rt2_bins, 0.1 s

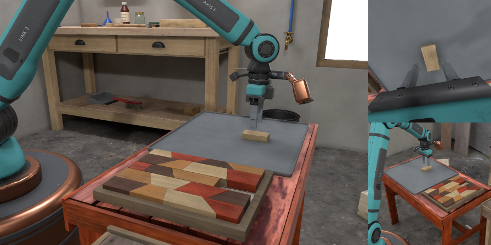R 785 362 625, -1 -1 -100, 6 100 -1, 55. Camera 939 -603 926, -36 88 -30, 93 38 -1

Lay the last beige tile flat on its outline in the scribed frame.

0 128 128 127 128 128 128 127
